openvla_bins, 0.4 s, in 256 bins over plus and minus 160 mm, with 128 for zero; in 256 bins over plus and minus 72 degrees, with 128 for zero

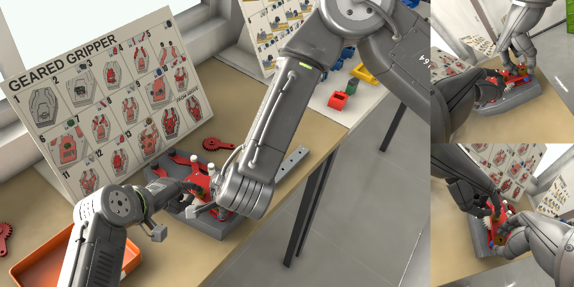R 11 123 748, -2 70 72, -18 -71 68, 22, tips 12 22 104, 20 56 105, 6 58 105, -8 36 48, -18 34 44. L -62 132 753, 31 59 74, -40 79 -46, 0, tips 27 -65 79, 24 -92 102, 4 -33 53, -8 -32 49, -19 -32 46. Base. Camera 701, 1 -69 -72

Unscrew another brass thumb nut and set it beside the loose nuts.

128 128 128 128 124 124 53 129 130 128 127 126 128 127 125 127 128 126 134 128 127 131 128 128 128 128 128 128 0 128 128 128 128 128 128 128 128 128 128 128 128 128 128 128 128 128 128
